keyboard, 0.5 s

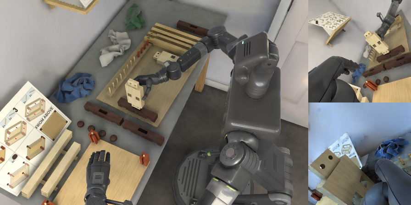R -121 1063 759, -48 22 -85, -87 -3 48, 74, tips 15 3 125, 21 92 126, 4 93 125, -13 93 122, -27 87 110. L -208 961 346, -13 90 42, -5 42 -91, 96, tips 15 12 123, 21 -106 124, 4 -106 125, -13 -107 122, -28 -104 102. Base. Camera 1223, -3 83 55, 100 3 0

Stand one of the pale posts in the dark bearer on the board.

R> f8 s1 x15
